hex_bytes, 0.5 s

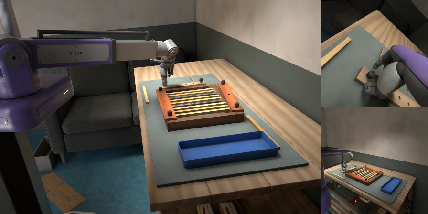R -13 463 1343, -3 100 -1, -13 1 99, 17, tips 15 22 122, 15 74 123, 6 34 83, -8 30 76, -18 33 67. Base. Camera 521, -3 41 91, 100 7 0

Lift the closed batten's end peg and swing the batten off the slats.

84674E5C27FE7F3800D138008008008008008008028168208008008007FA80381D800800800
